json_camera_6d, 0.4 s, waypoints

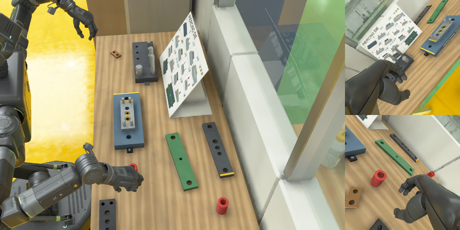R -159 248 1227, -1 66 75, 92 -29 27, 40, tips 15 19 124, 24 74 125, 6 75 125, -10 40 66, -22 40 59. L -387 -355 1585, -1 67 74, -98 -14 11, 23, tips 15 -28 125, 24 -66 125, 7 -66 125, -10 -40 66, -21 -39 59. Base. Camera 1163, 1 -67 -74
{"right": {"position": [-0.159, 0.248, 1.227], "rotation": [-0.398, -0.689, 0.606, 0.917, -0.293, 0.269], "gripper": 0.040, "thumb": [0.015, 0.019, 0.124], "index": [0.024, 0.074, 0.125], "middle": [0.006, 0.075, 0.125], "ring": [-0.010, 0.040, 0.066], "little": [-0.022, 0.040, 0.059]}, "left": {"position": [-0.387, -0.355, 1.585], "rotation": [-0.178, 0.730, -0.659, -0.984, -0.141, 0.110], "gripper": 0.023, "thumb": [0.015, -0.028, 0.125], "index": [0.024, -0.066, 0.125], "middle": [0.007, -0.066, 0.125], "ring": [-0.010, -0.040, 0.066], "little": [-0.021, -0.039, 0.059]}, "base": [0.000, 0.000, 0.000]}

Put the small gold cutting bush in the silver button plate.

{"right": {"position": [-0.148, 0.351, 1.154], "rotation": [-0.108, -0.741, 0.663, 0.994, -0.075, 0.078], "gripper": 0.040, "thumb": [0.015, 0.018, 0.124], "index": [0.024, 0.074, 0.125], "middle": [0.006, 0.075, 0.125], "ring": [-0.010, 0.040, 0.065], "little": [-0.021, 0.040, 0.059]}, "left": {"position": [-0.387, -0.355, 1.584], "rotation": [-0.178, 0.730, -0.660, -0.984, -0.142, 0.109], "gripper": 0.024, "thumb": [0.015, -0.028, 0.125], "index": [0.024, -0.067, 0.125], "middle": [0.006, -0.067, 0.125], "ring": [-0.010, -0.040, 0.066], "little": [-0.021, -0.039, 0.059]}, "base": [0.000, 0.000, 0.000]}
